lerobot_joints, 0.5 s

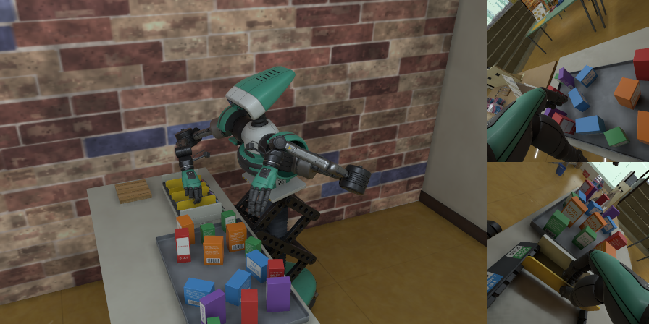R joints 62 48 -59 128 80 -69 -15, 366 -21 898, 2 1 -100, 8 100 1, 0, tips 15 40 125, 24 55 125, 7 54 126, -10 43 56, -22 42 51. L joints 109 117 -60 144 87 -96 53, 299 402 1086, -1 1 -100, -87 -50 0, 96, tips 15 12 123, 21 -106 124, 4 -106 125, -13 -107 122, -28 -104 102. Torso joints 216. Base. Camera 1004 1550 1914, -44 -78 -44, -87 49 0
{"right_j1.pos": 62.0, "right_j2.pos": 47.7, "right_j3.pos": -59.5, "right_j4.pos": 127.6, "right_j5.pos": 79.8, "right_j6.pos": -68.5, "right_j7.pos": -15.3, "right_grip.pos": 0, "right_thumb_x.pos": 15.3, "right_thumb_y.pos": 40.3, "right_thumb_z.pos": 124.6, "right_index_x.pos": 23.8, "right_index_y.pos": 54.5, "right_index_z.pos": 124.9, "right_middle_x.pos": 6.8, "right_middle_y.pos": 53.7, "right_middle_z.pos": 125.6, "right_ring_x.pos": -10.4, "right_ring_y.pos": 43.1, "right_ring_z.pos": 55.7, "right_little_x.pos": -22.0, "right_little_y.pos": 41.9, "right_little_z.pos": 51.1, "left_j1.pos": 108.6, "left_j2.pos": 117.3, "left_j3.pos": -60.3, "left_j4.pos": 143.7, "left_j5.pos": 87.3, "left_j6.pos": -95.5, "left_j7.pos": 52.7, "left_grip.pos": 100, "left_thumb_x.pos": 15.0, "left_thumb_y.pos": 12.0, "left_thumb_z.pos": 123.1, "left_index_x.pos": 21.1, "left_index_y.pos": -105.7, "left_index_z.pos": 124.2, "left_middle_x.pos": 4.0, "left_middle_y.pos": -106.2, "left_middle_z.pos": 125.3, "left_ring_x.pos": -12.5, "left_ring_y.pos": -106.9, "left_ring_z.pos": 121.5, "left_little_x.pos": -28.1, "left_little_y.pos": -104.4, "left_little_z.pos": 102.2, "t1.pos": 216.1, "forward.pos": 0.0, "left.pos": 0.0, "turn_left.pos": 0.0}

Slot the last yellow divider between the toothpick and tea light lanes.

{"right_j1.pos": 60.8, "right_j2.pos": 47.9, "right_j3.pos": -60.2, "right_j4.pos": 127.1, "right_j5.pos": 78.7, "right_j6.pos": -67.4, "right_j7.pos": -16.2, "right_grip.pos": 0, "right_thumb_x.pos": 16.1, "right_thumb_y.pos": 49.7, "right_thumb_z.pos": 121.7, "right_index_x.pos": 23.1, "right_index_y.pos": 50.6, "right_index_z.pos": 124.1, "right_middle_x.pos": 5.7, "right_middle_y.pos": 48.6, "right_middle_z.pos": 123.5, "right_ring_x.pos": -10.6, "right_ring_y.pos": 43.4, "right_ring_z.pos": 55.4, "right_little_x.pos": -21.6, "right_little_y.pos": 41.9, "right_little_z.pos": 51.3, "left_j1.pos": 108.6, "left_j2.pos": 117.2, "left_j3.pos": -60.3, "left_j4.pos": 143.6, "left_j5.pos": 87.2, "left_j6.pos": -95.5, "left_j7.pos": 52.8, "left_grip.pos": 100, "left_thumb_x.pos": 15.0, "left_thumb_y.pos": 12.0, "left_thumb_z.pos": 123.1, "left_index_x.pos": 21.1, "left_index_y.pos": -105.7, "left_index_z.pos": 124.2, "left_middle_x.pos": 4.0, "left_middle_y.pos": -106.2, "left_middle_z.pos": 125.3, "left_ring_x.pos": -12.5, "left_ring_y.pos": -106.9, "left_ring_z.pos": 121.5, "left_little_x.pos": -28.1, "left_little_y.pos": -104.4, "left_little_z.pos": 102.2, "t1.pos": 216.1, "forward.pos": 0.0, "left.pos": 0.0, "turn_left.pos": 0.0}
